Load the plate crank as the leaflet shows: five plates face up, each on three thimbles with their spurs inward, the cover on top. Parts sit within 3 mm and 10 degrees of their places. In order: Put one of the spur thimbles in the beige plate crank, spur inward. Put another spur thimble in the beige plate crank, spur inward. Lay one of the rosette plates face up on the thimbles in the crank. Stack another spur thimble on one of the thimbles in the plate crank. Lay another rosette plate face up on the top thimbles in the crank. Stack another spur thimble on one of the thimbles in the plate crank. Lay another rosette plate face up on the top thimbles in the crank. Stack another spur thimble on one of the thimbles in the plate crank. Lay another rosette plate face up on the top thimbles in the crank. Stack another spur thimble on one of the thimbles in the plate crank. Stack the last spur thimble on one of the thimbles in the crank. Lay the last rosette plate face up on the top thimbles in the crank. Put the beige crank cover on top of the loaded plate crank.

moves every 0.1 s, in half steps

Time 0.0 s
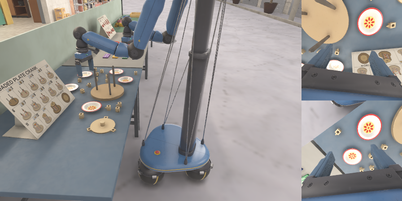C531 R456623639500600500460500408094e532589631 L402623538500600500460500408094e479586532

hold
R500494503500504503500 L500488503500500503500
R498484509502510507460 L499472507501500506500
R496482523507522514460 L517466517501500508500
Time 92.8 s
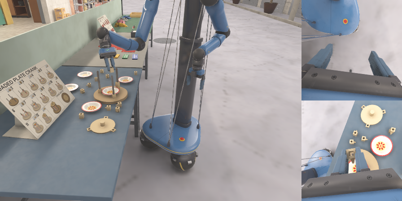C531 R441618538526582449410500456022e478600621 L578659569500600500574500432094e629578626

hold
hold
R500516497502500501500
R500530497
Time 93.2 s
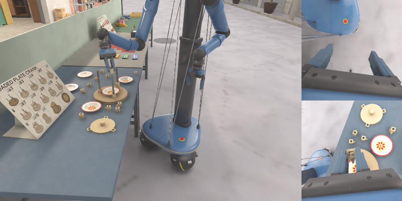C531 R441620538525582449410500456022e478600621 L578659569500600500574500432094e629578626

R500532500
R499528502
R499530502
R500538500
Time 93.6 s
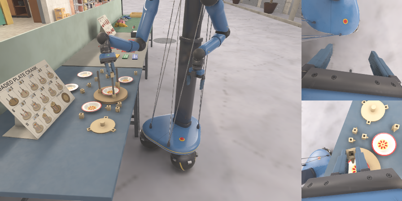C531 R441626538526582449410500456022e479601623 L578659569500600500574500432094e629578626

R498560499
R498578499
R498588499
R498588499
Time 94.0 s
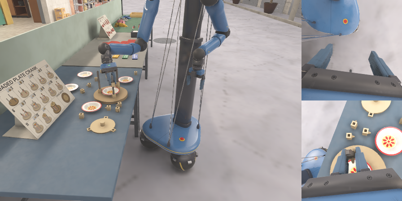C531 R441644538526582449410500456022e481602625 L578659569500600500574500432094e629578626

R498574499
R498556499
R500538497
R500524497500502500514
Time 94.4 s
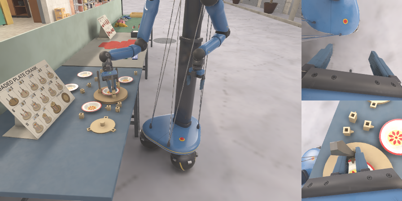C531 R441655538525582449410500456022e482602625 L578659569500600500574500432094e629578626

R500512497500500500509
hold
hold
hold
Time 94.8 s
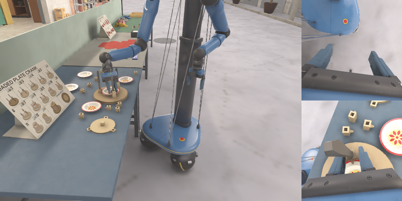C531 R441657538525582449410500456032e481602625 L578659569500600500574500432094e629578626

hold
hold
hold
hold
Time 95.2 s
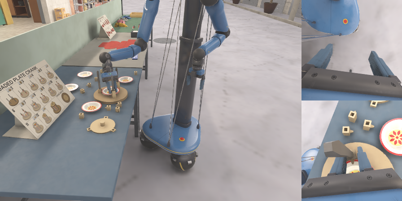C531 R441657538525582449410500456031e481602625 L578659569500600500574500432094e629578626

R499482502
R500460500
R500432500
R500406500
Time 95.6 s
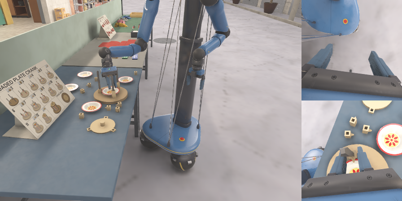C531 R441648538525582449410500456031e482602625 L578659569500600500574500432094e629578626

R500388500
R500382503502500501500
R492394519505500507500
R481418544510502513504
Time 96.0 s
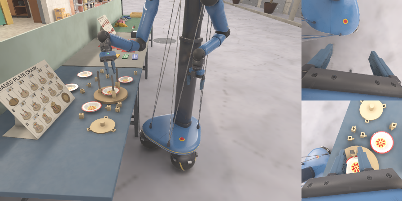C531 R439622541521584451410497456031e480601623 L578660569500600500574500432094e629578626

R465460580516502524500
R453500609524502533500
R449524624530504536500
R449532624532504534500
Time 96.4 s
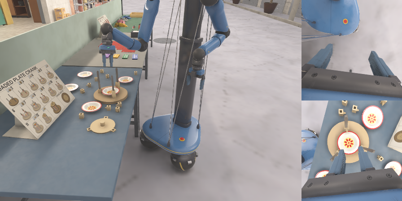C531 R430622564499594467411484457035e483603629 L578659569500600500574500432094e629578626

R455540624535502529500
R457548623541502526500
R464554621546502520500
R469558622550502515500
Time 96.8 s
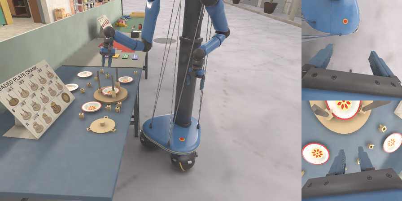C531 R421632591482598496414482453035e489606637 L578659569500600500574500432094e629578626

R472562622552502512500
R474564622552500512500
R475564617551500514500
R477564616551498514500
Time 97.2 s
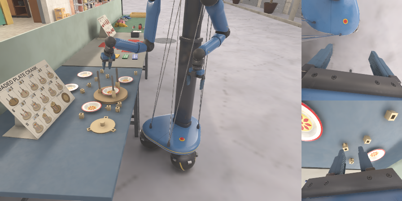C531 R415646616473591532414493449035e495607642 L578659569500600500574500432094e629578626

R478566604547498513500
R482566587539498512500
R490556556526498509500
R495542527513500506500
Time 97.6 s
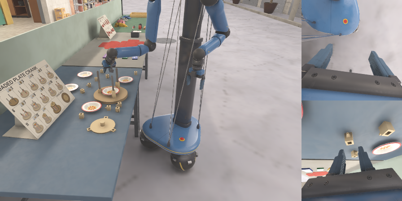C531 R412659632467578552415499447035e498608645 L578659569500600500574500432094e629578626

R500524510
hold
hold
hold
R499516502500500497500
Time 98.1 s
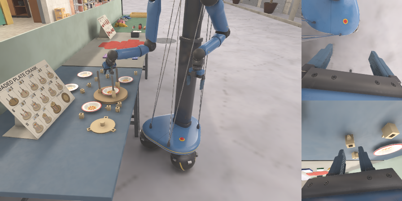C531 R412661633466577553415499447035e499608645 L578659569500600500574500432094e629578626

R499530502
R499530502501500498500
R500526500
R500520500
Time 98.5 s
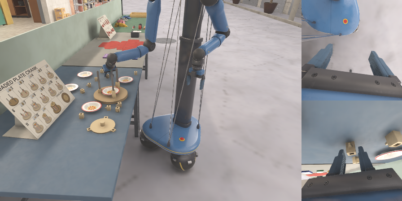C531 R412667633467578554415501447035e497608644 L578659569500600500574500432094e629578626

R500512500
hold
hold
R500500500500500500481
hold
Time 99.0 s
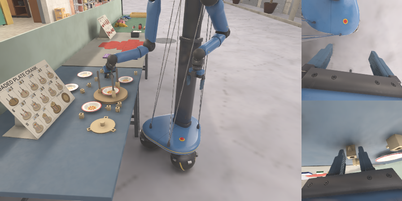C531 R412669633467578554415501447035e497608644 L578659569500600500574500432094e629578626

hold
hold
hold
hold
R500500500500500500493
R500500500500500500504
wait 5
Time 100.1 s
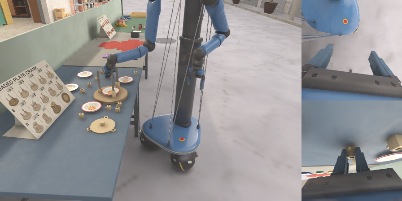C531 R412669633467578554415501447022e497608644 L578659569500600500574500432094e629578626

R502482501
R501460498500498500500
R500430487498494499500
R499408473498490499500
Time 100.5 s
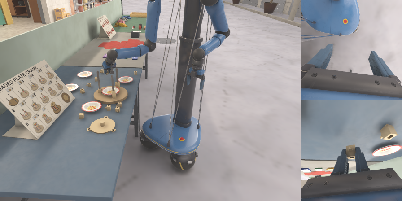C531 R412657631466578552417500444022e498608645 L578659569500600500574500432094e629578626

R499402448498480496500
R498406421497470495500
R500412403495464496500
R499416398495462496500
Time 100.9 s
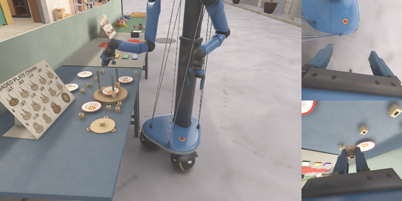C531 R412637613457581541432501427022e496607642 L578659569500600500574500432094e629578626

R499418395497462497500
R499420392498462499500
R501422389497462500500
R502428388499462502500
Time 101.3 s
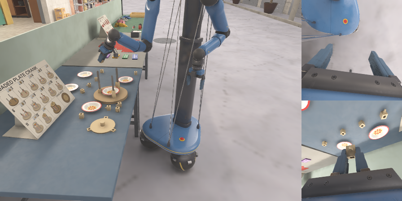C531 R412620590448581526456500410022e490605632 L578659569500600500574500432094e629578626

R503438383499460504500
R503454378501458506500
R503480380502458507500
R503506393502462507500
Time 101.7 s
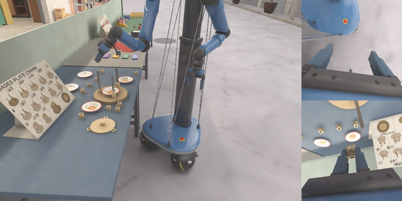C531 R413612564439579510485500401022e486602620 L578659569500600500574500432094e629578626

R502526429502474504500
R502534466502486501500
R500522490
R500508500
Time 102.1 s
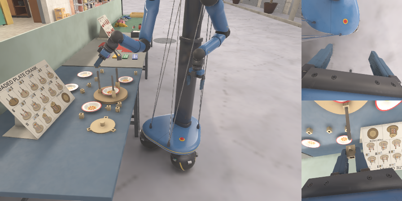C531 R413617556437578505494501400022e487601618 L578659569500600500574500432094e629578626

hold
hold
R500514500497500500500
R500528500
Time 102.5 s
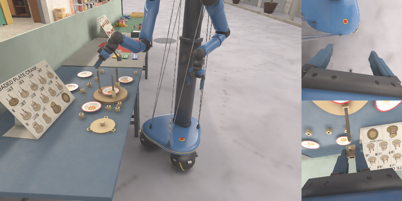C531 R413620557437578504494500400022e487601619 L578659569500600500574500432094e629578626

R500532503
R500528500
R500530500
R500536500
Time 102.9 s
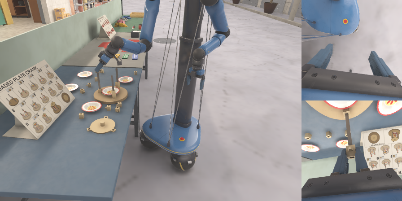C531 R413626557437578504494500400022e488602621 L578659569500600500574500432094e629578626

R500558500
R500578500
R502588501
R503586500
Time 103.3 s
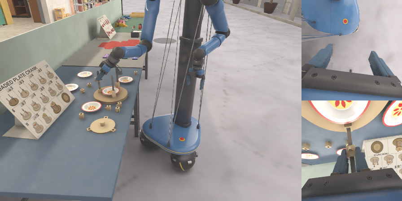C531 R413644557437578504494500400022e490603623 L578659569500600500574500432094e629578626

R503572500
R500556500
R502538501
R502524501500500500515
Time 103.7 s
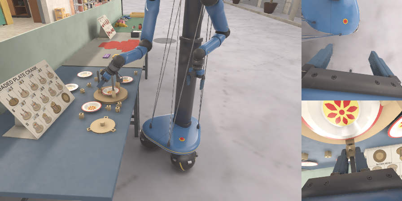C531 R413655557437578504494500400022e490603624 L578659569500600500574500432094e629578626

R500512500500500500509
hold
hold
hold
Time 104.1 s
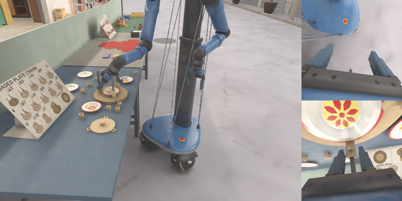C531 R413656557437578504494500400037e490603623 L578659569500600500574500432094e629578626

hold
hold
hold
R500480500
R500458500
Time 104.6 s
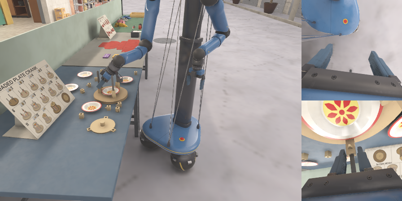C531 R413653557437578504494500400031e490603624 L578659569500600500574500432094e629578626

R500428500
R500402500
R500384500
R496378502497502500540
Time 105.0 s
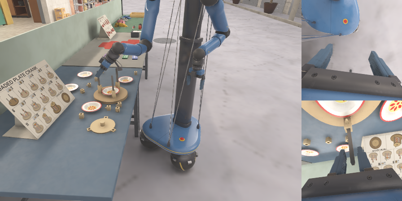C531 R413631557437578503494499400031e489603623 L578659569500600500574500432094e629578626

R477388515482502500540
R452410533466502500540
R428456555449502499540
R413498568436502496540
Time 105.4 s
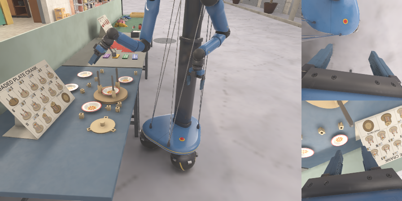C531 R402617565438576480493470405056e487604628 L578660569500600500574500432094e629578626

R412532572434502495535
R417550569437502494500
R424564564440504494500
R426572558441506496500
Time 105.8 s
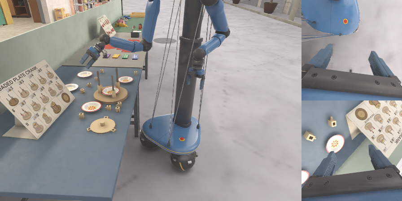C531 R384628580441562448488430429084e490607641 L578659569500600500574500432094e629578626

R428578552443510494500
R431582549447512492500
R436580540452512492500
R442578530459510490500
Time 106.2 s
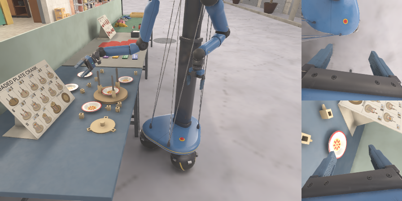C531 R371643588440545434480411458084e483605644 L578659569500600500574500432094e629578626

R453566516472508493500
R467550502485506496500
R484528494494502498500
R495510496
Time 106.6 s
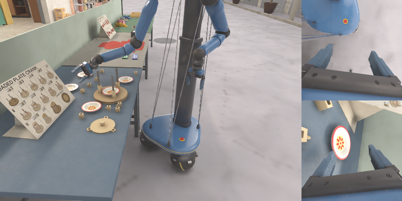C531 R363654589439537430476407473084e472602643 L578659569500600500574500432094e629578626

hold
hold
hold
hold
hold
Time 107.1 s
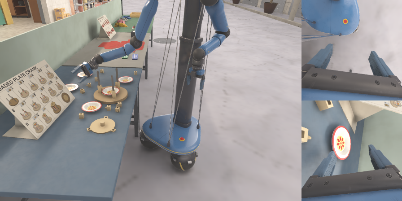C531 R363654589439537430475407472084e472602643 L578659569500600500574500432094e629578626

R500500497
hold
hold
hold
R498516496
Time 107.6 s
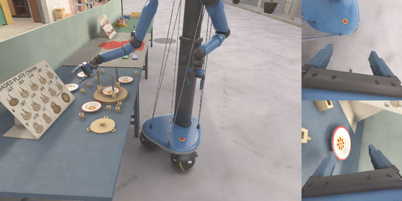C531 R363654589439537430475407472084e472602643 L578659569500600500574500432094e629578626

R497532495
R494528492
R492516491
R489506488
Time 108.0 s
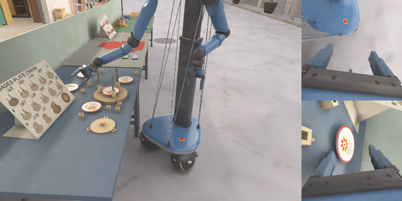C531 R362660587439537430476407472084e467600641 L578659569500600500574500432094e629578626

R487502487
R489502485
R490500487
R492500491500500500460
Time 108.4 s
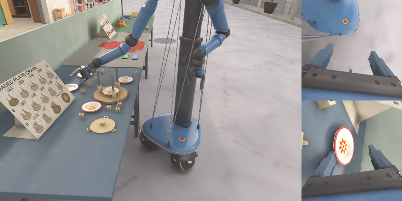C531 R359660585439537430475407472084e463597640 L578659569500600500574500432094e629578626

R497500497500500500460
R498500499500498500460
hold
R497500500500500500460
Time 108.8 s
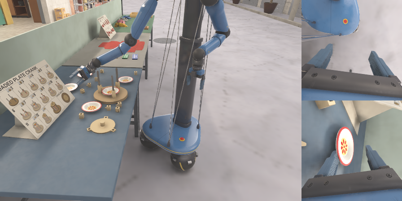C531 R359660584440537430476407472062e462597640 L578659569500600500574500432094e629578626

R500498500500502500460
R500498500500500500460
R502498501500500500466
hold
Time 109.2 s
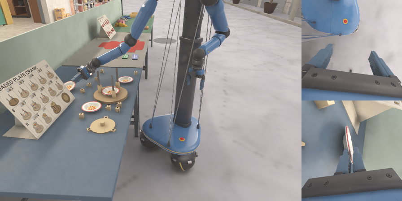C531 R359660584439538430475407472005e462597640 L578659569500600500574500432094e629578626

hold
hold
hold
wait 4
R502482501
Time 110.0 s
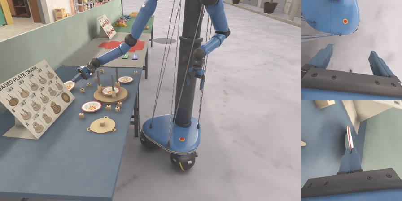C531 R359660584439538430475407472003e462597640 L578659569500600500574500432094e629578626

R502462501
R508438499499496502500
R521418494497488500500
R547408484494474501500
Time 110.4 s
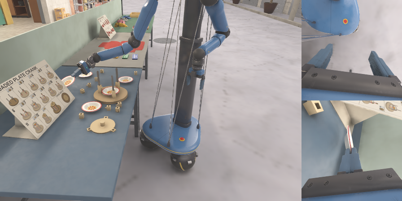C531 R361648584442538428476407471003e470601641 L578659569500600500574500432094e629578626

R570408475492462501500
R588414472487458503500
R597418471485456503500
R602424471485456503500
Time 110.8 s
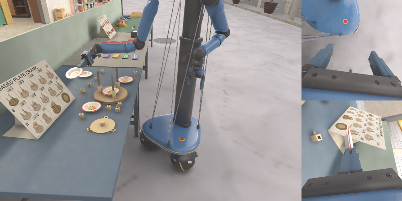C531 R379629579466531411485405472003e478604644 L578659569500600500574500432094e629578626

R605428470483460504500
R612436471482462503500
R617446472479462503500
R620462475476460504500
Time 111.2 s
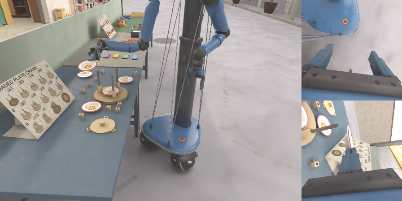C531 R403615573492520402494402481003e486606645 L578659569500600500574500432094e629578626

R621480476476462504500
R612504478476466504500
R594524484477472502500
R560532490483482502500
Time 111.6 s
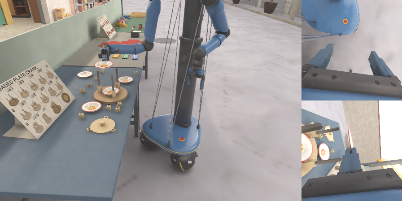C531 R426615568516504401499400496003e494607646 L578659569500600500574500432094e629578626

R528532495492492501500
R510520498
hold
hold
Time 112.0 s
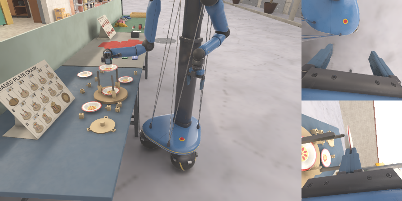C531 R430620568519500402500400500003e495607646 L578659569500600500574500432094e629578626

hold
R502518501497500500500
R502540501
R500564500497500500500
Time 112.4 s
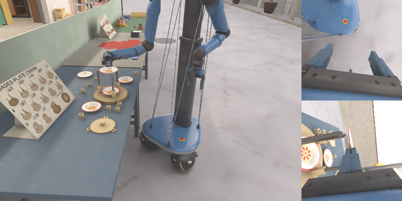C531 R430626568519499402500400501003e494607646 L578659569500600500574500432094e629578626

R500582500
R500590500
R500588500
R500572500
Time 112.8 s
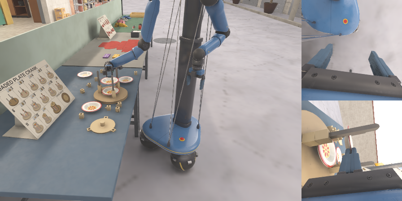C531 R430645568519498402500400502003e487606644 L578659569500600500574500432094e629578626

R500554500
R500538500
R500526500
R500520500
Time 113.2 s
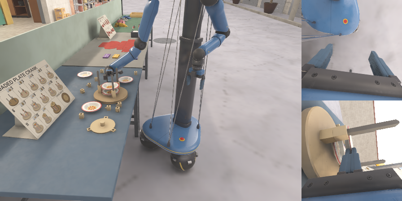C531 R430653568519499402500400501003e480604642 L578659569500600500574500432094e629578626

R500518500
hold
R500502500
hold
hold
